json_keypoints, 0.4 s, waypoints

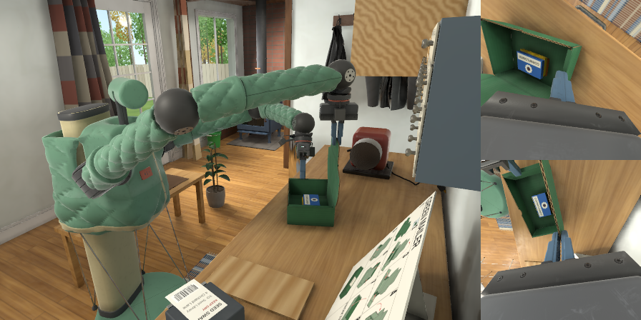R 903 -119 270, 1 0 -100, 100 9 1, 5. L 792 20 83, 4 -43 -90, -7 90 -43, 0. Base. Camera 853 -1141 570, -24 91 -34, 97 25 -4
{"right": {"points": [901.5, -118.7, 389.8, 890.5, -120.3, 269.6, 915.4, -118.1, 269.9]}, "left": {"points": [787.4, 71.1, 191.1, 791.5, 28.8, 78.4, 792.9, 10.8, 87.0]}, "base": [0.0, 0.0, 0.000]}

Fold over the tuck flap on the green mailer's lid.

{"right": {"points": [899.6, -118.6, 383.0, 892.7, -119.6, 262.8, 912.6, -117.8, 263.3]}, "left": {"points": [787.6, 70.8, 180.9, 790.0, 29.9, 67.6, 791.4, 11.5, 76.1]}}
